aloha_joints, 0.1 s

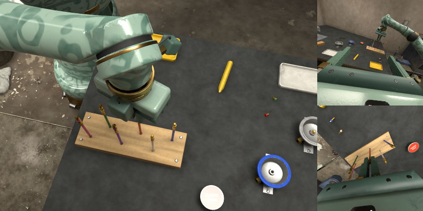R joints 140 15 -109 52 159 -120 144, 681 -151 139, 1 0 -100, 93 38 1, 7. L joints -47 72 100 141 141 -36 173, 455 259 241, 67 -74 -10, -74 -67 6, 110. Torso joints 104. Camera 861 -239 627, -32 24 -92, 60 80 0
[-0.820, 1.265, 1.748, 2.462, 2.454, -0.623, 3.024, 1.00, 2.452, 0.255, -1.908, 0.916, 2.778, -2.097, 2.512, 0.06, 0.104]

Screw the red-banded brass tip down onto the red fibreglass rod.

[-0.820, 1.265, 1.749, 2.463, 2.453, -0.623, 3.026, 1.00, 2.486, 0.241, -1.990, 0.914, 2.822, -2.053, 2.790, 0.05, 0.104]
